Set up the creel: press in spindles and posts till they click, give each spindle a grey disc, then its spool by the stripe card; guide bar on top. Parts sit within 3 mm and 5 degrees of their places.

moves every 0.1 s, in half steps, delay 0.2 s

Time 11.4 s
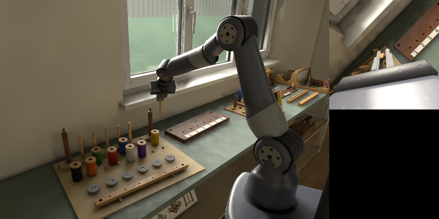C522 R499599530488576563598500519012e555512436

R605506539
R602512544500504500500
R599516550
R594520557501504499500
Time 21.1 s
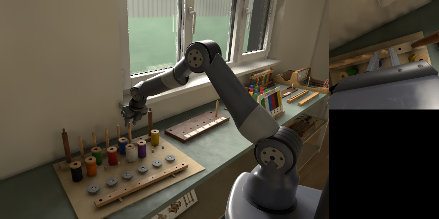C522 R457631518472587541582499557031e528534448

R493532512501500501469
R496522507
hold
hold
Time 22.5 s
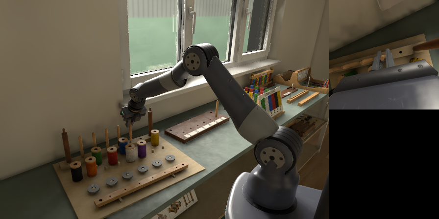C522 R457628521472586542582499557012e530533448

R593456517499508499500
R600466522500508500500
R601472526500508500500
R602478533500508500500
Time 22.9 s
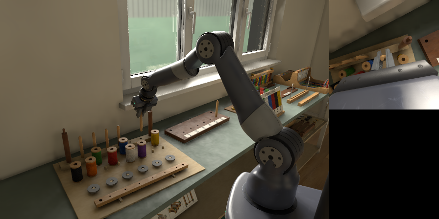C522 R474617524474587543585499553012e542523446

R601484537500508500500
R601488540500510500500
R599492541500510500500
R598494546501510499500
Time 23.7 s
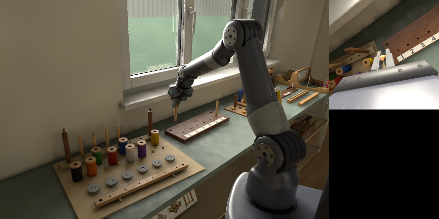C522 R517613541479587546591500542012e561517450

R587510561501510499500
R583510565501510499500
R581512566500510500500
R581516569500510500500
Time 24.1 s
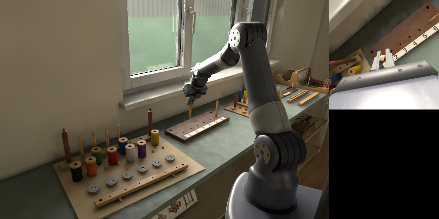C522 R537614555483587547594500534012e567521458

R578518572501508499500
R574522573501508499500
R570526574500508500500
R564530574500506500500
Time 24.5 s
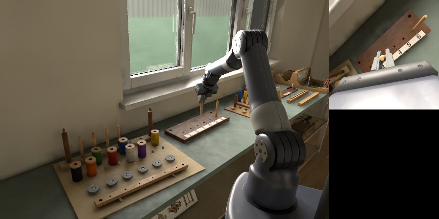C522 R554618570487587548596499528012e573530469

R556534568503506500500
R538536549
R522534529
R508530512500502500500
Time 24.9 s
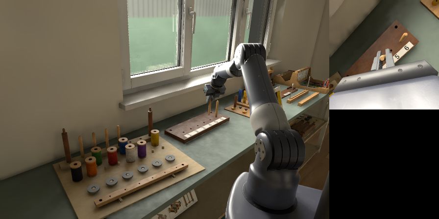C522 R568626586489587548597500523012e578543480

R501526501
R499512499
hold
hold
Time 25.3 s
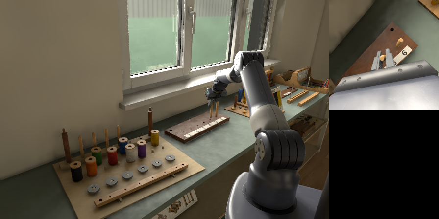C522 R570632588489587549597500522012e578547482

hold
hold
R499498496
R497498497
R497498497
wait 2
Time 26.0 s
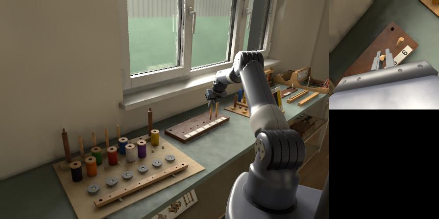C522 R569632588489587549597500522012e578547482

R500500497
R500502497
R500504497503500500500
R501506499
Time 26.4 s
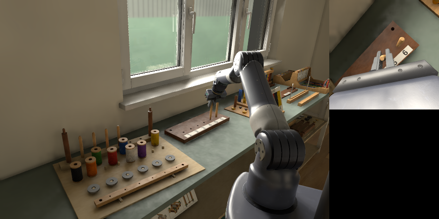C522 R569633588489587549597500522012e578547482

R501506499
R501510499
R499516499
R499524499
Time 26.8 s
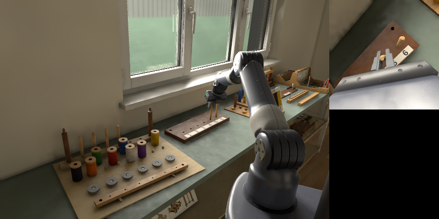C522 R569635588489586550597499523012e578547483

R499528499
R500526497
R500522497
R500520497
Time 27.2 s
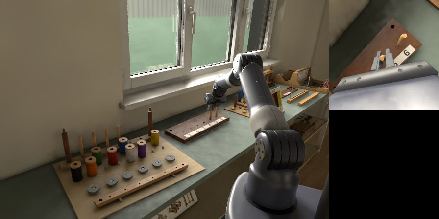C522 R569638588489586550597499522012e578549484

R500508497
R500496497
R500494497
hold
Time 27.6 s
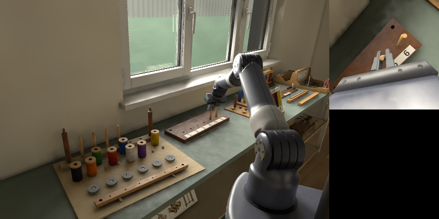C522 R569638588489586550597499522012e578549483

hold
R500494497497500500510
R502496496
R500498494
R500496494
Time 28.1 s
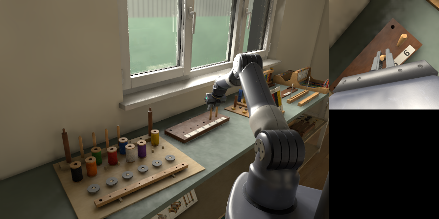C522 R569638588489586549597500522021e578549484

R500484492
R502474487
R505462482
R504452477
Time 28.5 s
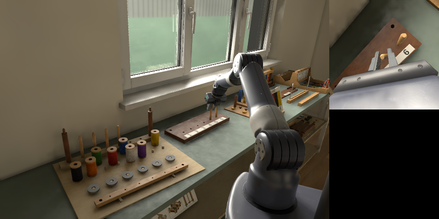C522 R569636587489586549597500522022e578546482

R498438472500498500500
R488432464500496500500
R465428456499496499500
R442432450497494500500
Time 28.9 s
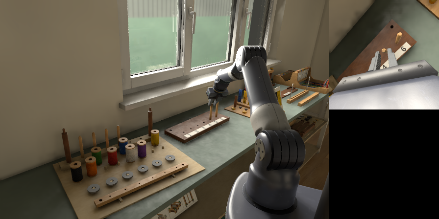C522 R569625582489586549597500523022e578537475

R425442450496494498500
R415456451496494498509
R405466452496492498500
R405474452497492500500
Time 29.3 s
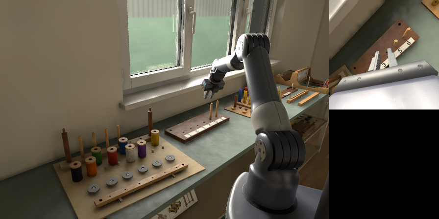C522 R556611572487587547596499527022e572527466

R404482450497492500500
R401486450496492498500
R402490452494492500500
R403492449496490498500
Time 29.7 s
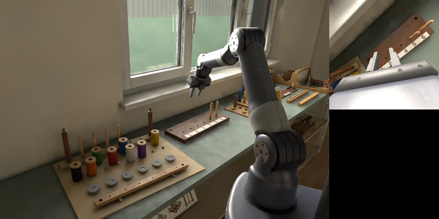C522 R535606561485589544594499533031e564523459

R404496447496490498500
R403498446496490498500
R403502446496490498500
R405504446497490500500
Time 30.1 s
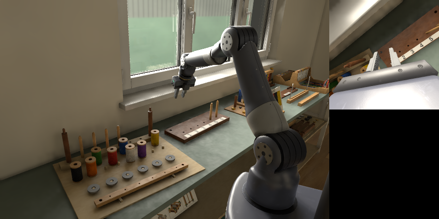C522 R513605551484590540592499539031e555523455

R408506443496490501500
R407508442496490498500
R407510442496492498500
R410512442496492498500
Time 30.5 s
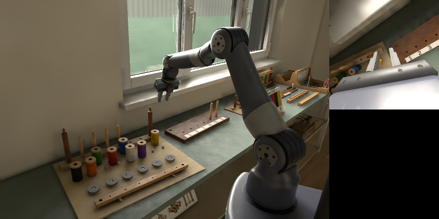C522 R492607539482592536589500546031e546524452

R411514441496492498500
R411518438497492500500
R414522438497492500500
R416526439497492500500
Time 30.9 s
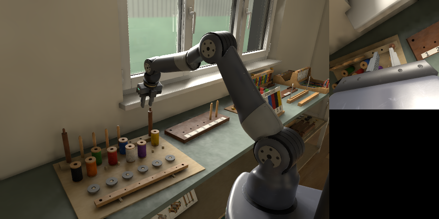C522 R471610526482593532586499551031e536528449

R418534439496492498500
R424542442499494499500
R439550458500496500500
R458552476499496501500
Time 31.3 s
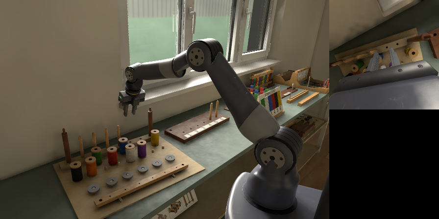C522 R453617513481594529583499556031e525535446

R478546494
R491534503
R498518504500500500500
hold
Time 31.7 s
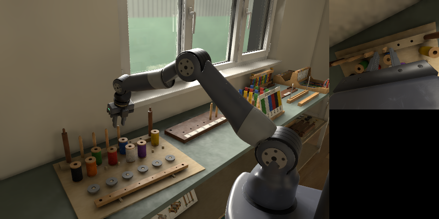C522 R444628509481594528582500558031e520542447

hold
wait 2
R503498500
R504498502
hold
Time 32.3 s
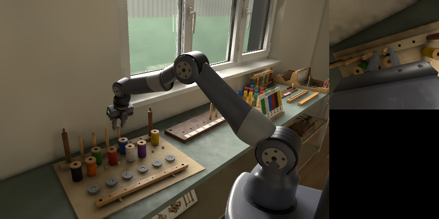C522 R444629509481594528582500558031e520542447

hold
hold
R500510503
R498522504
R497530506
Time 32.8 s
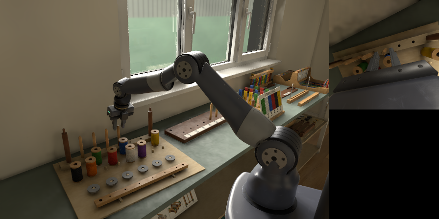C522 R444629509480594528582500558031e519543447

R497532506
R498530507
R498520504500500500469
R501512501
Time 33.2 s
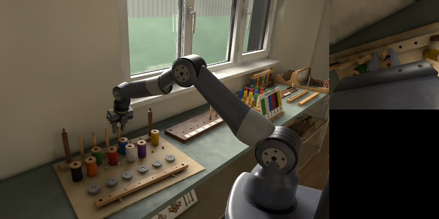C522 R443636511481594528582500558031e517547449

R500504500
hold
hold
hold
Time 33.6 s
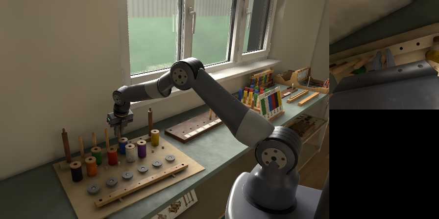C522 R443639511481594528582500558013e517548450

R503496500
R503486500
R503472500
R503456500
R510446502
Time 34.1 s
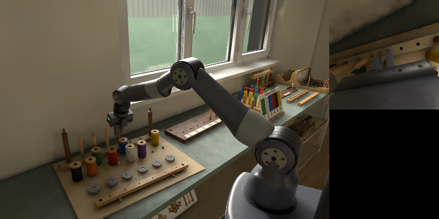C522 R443637511481594528582500558012e517547449

R531442509500502500500
R553442516500504500500
R576448525500506500500
R589458534500508500500
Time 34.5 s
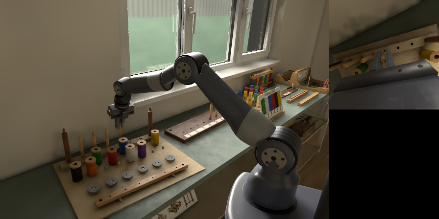C522 R447626513481594528582500557012e523539448

R596468538500508500500
R598474540500508500500
R598480543499508499500
R598484546499510499500
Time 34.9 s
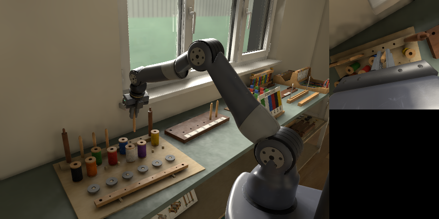C522 R467617520482594529585500552012e535529449

R598486546500510500500
R596488547501510499500
R596492550501510499500
R596494550500510500500
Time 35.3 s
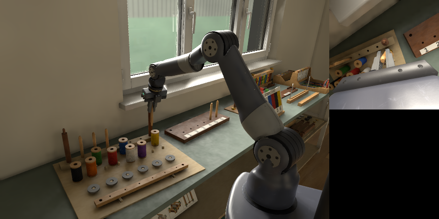C522 R488614530484594530589500546012e545524451

R593494552500510500500
R595496554500510500500
R593500555500510500500
R592500557501510499500
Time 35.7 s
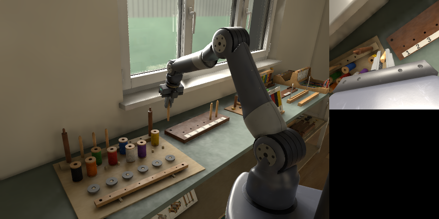C522 R508613541487594531592500540012e554523456

R589504557501510499500
R590508558500510500500
R587510561500510500500
R587512564501510499500
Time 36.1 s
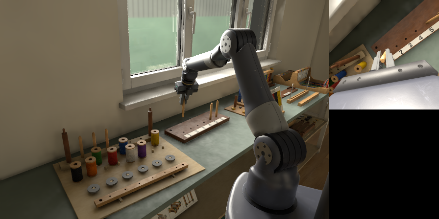C522 R529614554489594532594500533012e562526462

R584518563501508499500
R579526560500506500500
R572536556500506500500
R559544549501506499500
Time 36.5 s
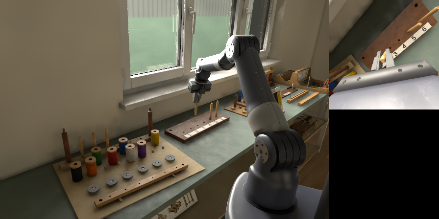C522 R547618568491594533596500527012e568534472

R537546531
R518544516501502501500
R505536506501502501500
R501528499
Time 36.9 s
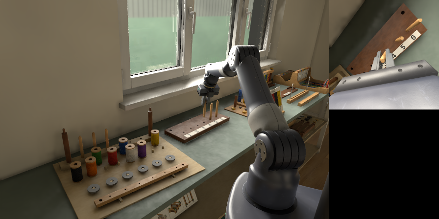C522 R558628577493594533597499524012e572543479

R500514497
hold
hold
hold
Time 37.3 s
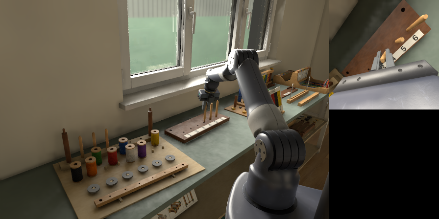C522 R559633577492594533597500523012e572544480

hold
R499498496
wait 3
R499500499
R500502497
R500504497
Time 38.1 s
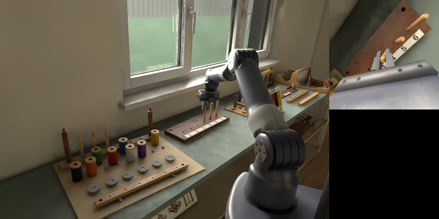C522 R558633577492594533597500523012e572544480

R500504497
R499506499
R499510499
R501518499
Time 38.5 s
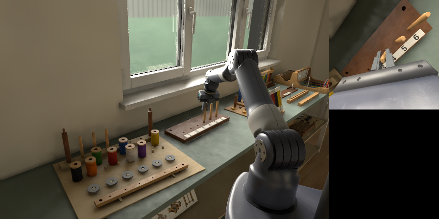C522 R558634577492594533597500523012e572545480

R500524497
R500526497
R500526497
R500522497
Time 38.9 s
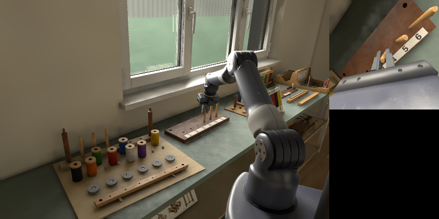C522 R558639577493594534597500523012e571547482

R500520497
R500508497
R500496497
R500492497
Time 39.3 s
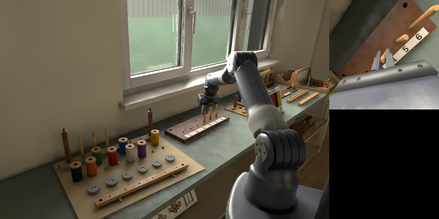C522 R558639577492594534597500523012e571547482

hold
hold
R500494497500500500510
R500496497
hold
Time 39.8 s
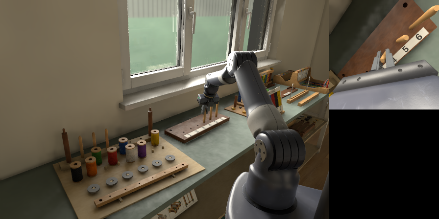C522 R558639577492594534597500523016e572546481

R502496496
R502484493
R502472490
R502458487
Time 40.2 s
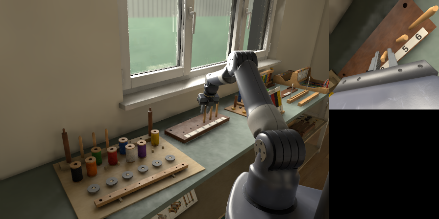C522 R558637576492594534597500523022e572545481

R503448483
R498436474500498500500
R490428466500496500500
R475424450500494500500
